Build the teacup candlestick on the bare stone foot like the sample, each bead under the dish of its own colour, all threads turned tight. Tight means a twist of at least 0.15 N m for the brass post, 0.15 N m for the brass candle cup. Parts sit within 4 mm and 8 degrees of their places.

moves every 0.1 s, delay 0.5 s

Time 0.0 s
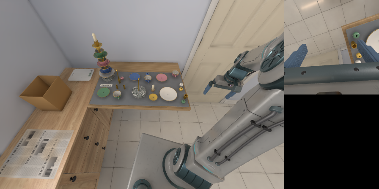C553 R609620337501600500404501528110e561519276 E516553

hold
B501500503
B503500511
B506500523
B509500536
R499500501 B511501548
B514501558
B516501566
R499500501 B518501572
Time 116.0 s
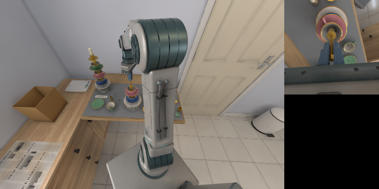C547 R483607383500600501455500411007e509521304 E469548

R500500501499562500500
R500500501499562501500
R501500501499561501500
R501500501499561501500
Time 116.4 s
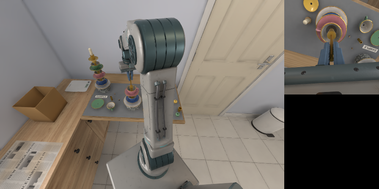C547 R483607383500600501403500474007e508521304 E469548

R500500501499561501500
R500500500499561501500
R501500501500561501500
R501500501500561501500
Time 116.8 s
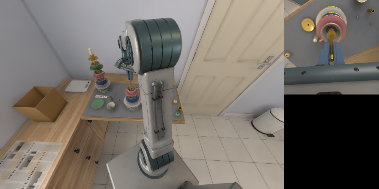C547 R483607383501600501416500555007e507521303 E469548

R501500501500561500500
R501500501500562500500e500501500
R501500501500562500500
R501500501500557501500
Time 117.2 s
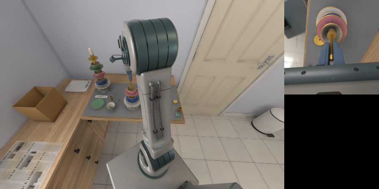C547 R483607383501600500494500600007e505521303 E469548

R501500501500538500500
hold
hold
hold
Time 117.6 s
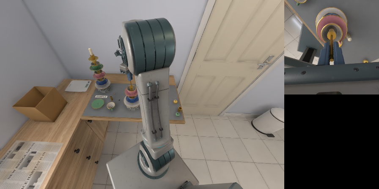C547 R483607383501600500563499578007e504521303 E469548

R500500500
hold
hold
hold
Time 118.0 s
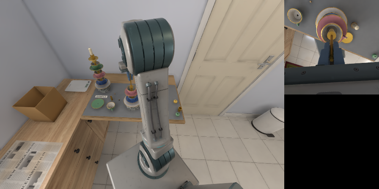C547 R483607383501600500590499543007e503521303 E469548

R501500501500477501510
R501500501500454501500
R501500501500440501500
R500500500500439500500
R499500500501439500500
R499500500501439501500
R499500500500439501500
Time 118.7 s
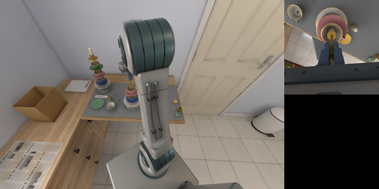C547 R483607383501600500580500560017e504521303 E469548

R500500500500439500500
R500500500500439500500
R500500499500439500500
R500499499500439500500
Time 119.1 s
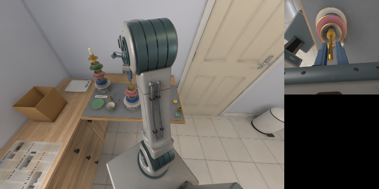C547 R483607383501600501510499600017e505521303 E469548

R500500499500439501500
R500500500500439501500
R500500500501439501500
R500500500501439500500
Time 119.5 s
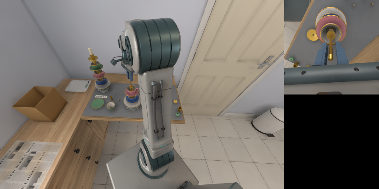C547 R483607383500600500432500574017e506521303 E469548

R500500499501439500500
R501500500500440500500
R501500500500440500500
R500500500500439500500
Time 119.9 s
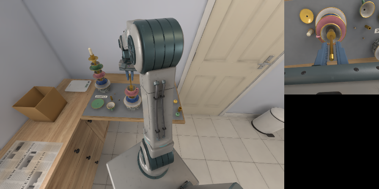C547 R483607383500600500400500498017e508521304 E469548

R500500500501439501500
R500500500501439501500
R500500500501439501500
R500500500500439500500
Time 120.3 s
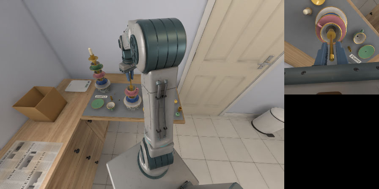C547 R483607383500600500442500418017e509521304 E469548

R501500501500439500500
R500500500501439500500
R500500500501439501500
R500499499501439501500
